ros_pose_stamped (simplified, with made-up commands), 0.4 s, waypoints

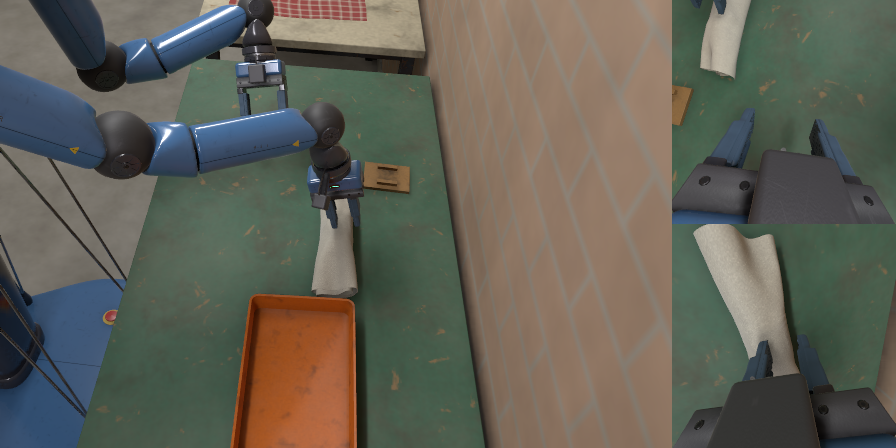R 662 66 848, 26 0 -96, 96 5 26, 33. L 475 274 886, 19 -61 -77, -98 -4 -21, 68. Camera 641 -739 1708, 0 68 -74, 99 9 8
right_pose: {position: {x: 0.6616, y: 0.0662, z: 0.8480}, orientation: {x: 0.684, y: 0.717, z: 0.091, w: 0.097}}
right_gripper: {position: 0.0325}
left_pose: {position: {x: 0.4752, y: 0.2741, z: 0.8856}, orientation: {x: 0.656, y: -0.674, z: 0.303, w: 0.153}}
left_gripper: {position: 0.0676}

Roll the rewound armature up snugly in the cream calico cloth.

right_pose: {position: {x: 0.6454, y: 0.0655, z: 0.8629}, orientation: {x: 0.683, y: 0.718, z: 0.092, w: 0.096}}
right_gripper: {position: 0.0812}
left_pose: {position: {x: 0.4753, y: 0.2739, z: 0.8853}, orientation: {x: 0.656, y: -0.674, z: 0.303, w: 0.154}}
